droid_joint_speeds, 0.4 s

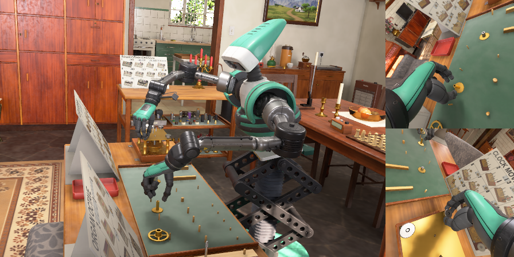R joints 117 28 -101 95 90 -48 15, 564 45 113, -1 0 -100, 58 81 -1, 16, tips 14 30 124, 24 61 125, 5 62 125, -9 40 59, -21 40 54. L joints 33 82 -16 81 110 -64 -49, 528 504 63, 0 0 -100, -81 58 0, 30, tips 15 -24 124, 24 -69 125, 6 -69 125, -10 -40 66, -22 -39 60. Torso joints 134. Base. Camera 603 1579 595, -15 -95 -27, -99 13 8

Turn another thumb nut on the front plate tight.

[0.15, -0.34, -0.08, 0.15, -0.89, -0.87, 2.39, 0.98, 0.000, 0.000, 0.000, 0.000, 0.000, 0.000, 0.000, 0.000, 0.000, -0.001, 0.002, -0.002, 0.000, 0.002, -0.004, 0.00, 0.01, 0.00, 0.00, 0.01, 0.00, 0.00, 0.69, 0.000, 0.000, 0.000, 0.000, 0.000, 0.000, 0.000, 0.000, 0.000, 0.000, 0.000, 0.000, 0.000, 0.000, 0.000, -0.001, 0.000, 0.000, 0.000]
